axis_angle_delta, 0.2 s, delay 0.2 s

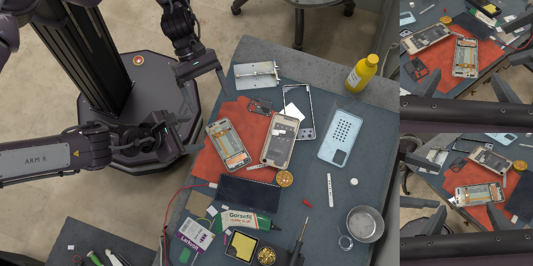R 364 -219 110, 50 51 -70, 71 -70 -1, 70. L 368 -113 84, 58 -54 -61, -68 -73 0, 88. Camera 532 -505 1083, -15 28 -95, 93 36 -4

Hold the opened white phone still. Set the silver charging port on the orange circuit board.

right position: 0.0 -0.1 0.0; rotation: 0.42 -0.58 0.70 0.1
left position: -0.9 0.9 1.1; rotation: -0.28 -0.55 0.79 0.1; gripper: 10.0
